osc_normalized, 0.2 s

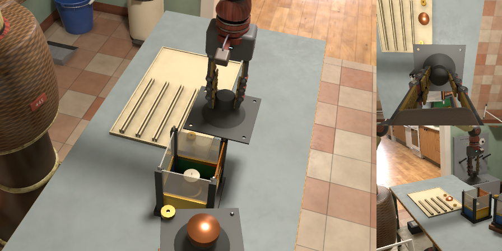R 744 67 271, 1 1 -100, 97 24 1, 42. Base. Camera 977 -570 881, -31 62 -72, 88 47 2

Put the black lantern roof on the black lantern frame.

[-0.102, -0.231, 0.045, -0.005, -0.002, 0.034, 0.55, 0.000, 0.000, 0.000]
